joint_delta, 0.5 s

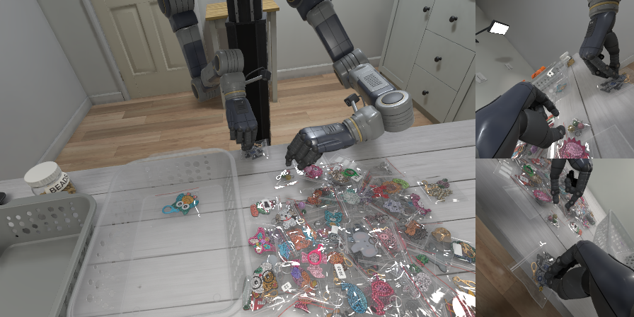R joints -39 24 3 97 -13 -84 5, 473 36 17, 6 -10 -99, 91 42 1, 0, tips 15 43 123, 24 49 125, 6 48 125, -10 43 56, -22 42 51. L joints 35 51 -39 50 98 -84 -84, 593 170 55, 13 -51 -85, -21 82 -53, 8, tips 15 -30 125, 16 -63 125, 6 -44 74, -10 -40 66, -22 -39 59. Torso joints 539. Camera 1081 134 502, -74 -16 -65, -11 99 -11

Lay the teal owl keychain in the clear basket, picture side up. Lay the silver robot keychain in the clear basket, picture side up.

R500498500498500500500501t501509497i498496498m500495498r500500500l501500501 L500500500499500500500501i500500500m500500500r500500500l500501500
